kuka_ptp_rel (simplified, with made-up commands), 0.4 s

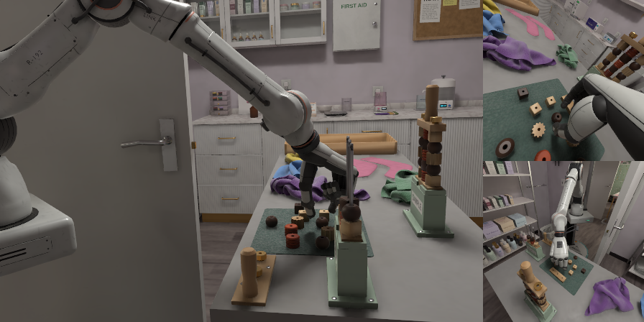R joints 32 43 88 40 25 -59, 720 -300 855, 3 13 -99, 96 -27 -1, 25, tips 21 34 177, 22 99 178, 9 62 105, -14 57 94, -30 56 84. Torso joints 526. Base. Camera -71 -904 1187, 65 74 -20, 74 -67 -5

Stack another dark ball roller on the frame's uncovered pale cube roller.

PTP_REL {A1 0.10, A2 2.01, A3 -0.08, A4 4.19, A5 -1.42, A6 -3.80}
